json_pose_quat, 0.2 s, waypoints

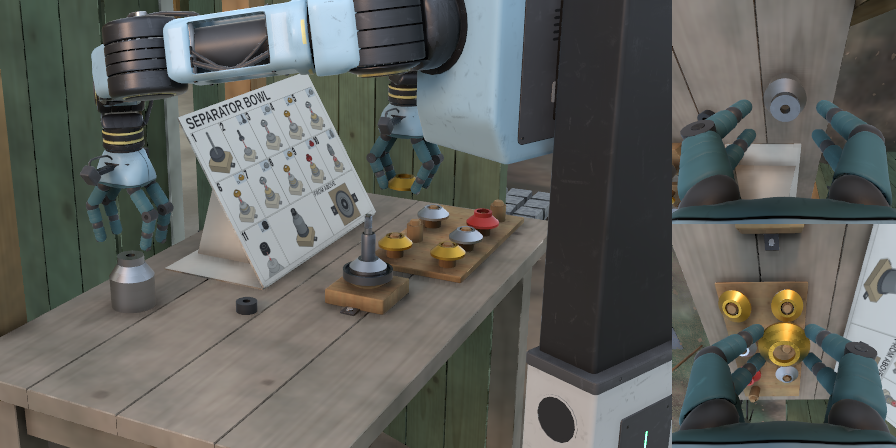R 433 -134 128, 0 0 -100, 91 41 0, 41, tips 19 -28 131, 19 29 131, -19 30 131, -19 -29 131. L 545 318 104, -1 -1 -100, 91 41 -1, 66, tips 19 41 131, 19 -41 131, -19 -41 131, -19 41 131. Base. Camera -805 993 640, 74 -59 -33, -62 -78 0
{"right": {"position": [0.433, -0.134, 0.128], "rotation": [0.001, 0.542, 0.840, -0.001], "gripper": 0.041, "thumb": [0.019, -0.028, 0.131], "index": [0.019, 0.029, 0.131], "middle": [-0.019, 0.030, 0.131], "ring": [-0.019, -0.029, 0.131]}, "left": {"position": [0.545, 0.318, 0.104], "rotation": [0.001, -0.544, -0.839, 0.004], "gripper": 0.066, "thumb": [0.019, 0.041, 0.131], "index": [0.019, -0.041, 0.131], "middle": [-0.019, -0.041, 0.131], "ring": [-0.019, 0.041, 0.131]}, "base": [0.000, 0.000, 0.000]}

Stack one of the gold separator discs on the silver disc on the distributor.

{"right": {"position": [0.400, -0.078, 0.144], "rotation": [-0.001, 0.542, 0.840, -0.002], "gripper": 0.025, "thumb": [0.018, -0.024, 0.131], "index": [0.019, 0.023, 0.130], "middle": [-0.019, 0.022, 0.130], "ring": [-0.019, -0.022, 0.130]}, "left": {"position": [0.546, 0.318, 0.104], "gripper": 0.067, "thumb": [0.019, 0.042, 0.131]}}
